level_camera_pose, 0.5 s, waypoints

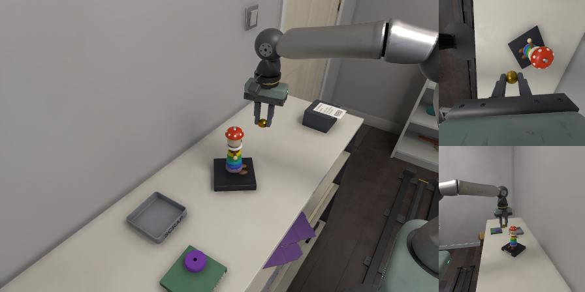R 119 465 694, 0 100 0, -91 0 40, 25. Camera 701, -1 63 78, 100 2 0
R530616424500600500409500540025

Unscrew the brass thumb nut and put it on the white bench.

R540634423500600500427500569014
